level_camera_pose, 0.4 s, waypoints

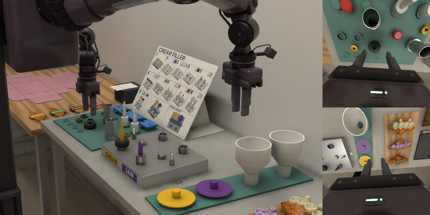R 208 467 1322, 0 100 0, 51 0 -86, 28. L -280 678 1919, 0 100 -1, 52 -1 -85, 60. Base. Camera 1613, 0 33 94, 100 1 0
R552617580500600500551500414028 L430669730500600499552499415060 B500500500

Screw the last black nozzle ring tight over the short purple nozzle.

R552617580500600500550500413028 L429674731500600499552499415060
